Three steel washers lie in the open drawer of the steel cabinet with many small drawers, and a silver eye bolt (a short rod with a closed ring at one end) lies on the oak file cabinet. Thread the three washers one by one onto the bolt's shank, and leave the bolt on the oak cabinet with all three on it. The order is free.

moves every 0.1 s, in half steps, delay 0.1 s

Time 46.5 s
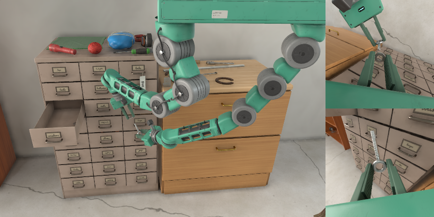C527 R465705571431530566558468575030e588638510 L459683568538592499408538487023e503627503

L518538501
L513530501
L511528500
L515536500
L519548498
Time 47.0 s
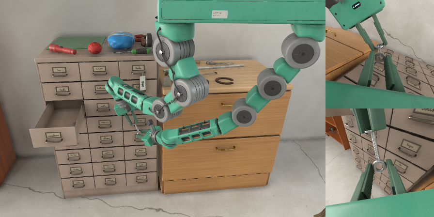C527 R465705571431530566558468575030e588638510 L463693568539592499408538487023e505631501

L522552499
L520548500
L513530501
hold
hold
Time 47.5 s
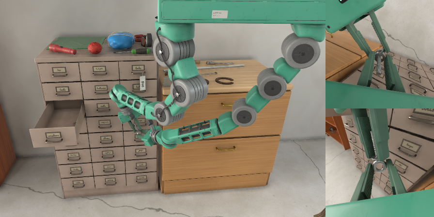C527 R465705571431530566558468575030e588638510 L468704568539592499409538487023e507634500

hold
L500500500500500500510
hold
hold
hold
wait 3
